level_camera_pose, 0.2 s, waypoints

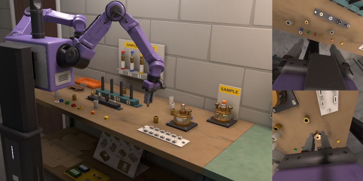R 78 512 1460, -15 98 15, -72 -1 -69, 24. L -333 338 1757, 0 100 0, 85 0 -53, 94. Base. Camera 646, 1 30 95, 100 -2 0
R519628615485598515428499431024 L417585689500600500585500447094 B500500500

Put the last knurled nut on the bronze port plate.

R537626616488598517417500444000
